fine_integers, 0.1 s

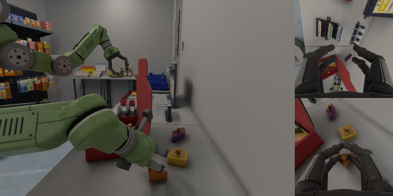R 608 -61 820, 57 50 -65, 66 -75 -1, 0, tips 18 -6 146, 18 6 146, -18 14 146, -18 -13 147. L 524 504 1028, 50 -19 -85, 87 3 50, 46, tips 18 31 146, 18 -31 146, -18 -31 146, -18 31 146. Base. Camera 518 -447 1083, 16 96 -23, 99 -16 1
60754,-6105,81978,-24522,-9128,-11171,0,1843,-576,14647,1842,629,14645,-1842,1407,14628,-1842,-1304,14659,52440,50445,102798,18663,18354,3142,4571,1842,3057,14621,1842,-3114,14641,-1842,-3114,14641,-1842,3116,14641,0,0,0

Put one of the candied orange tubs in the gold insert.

60457,-5821,84002,-24522,-9125,-11172,0,1843,-308,14511,1842,107,14444,-1842,780,14460,-1842,-671,14487,52414,50444,102811,18661,18354,3142,4567,1842,3076,14626,1842,-3051,14651,-1842,-3051,14651,-1842,3052,14650,-1,15,0
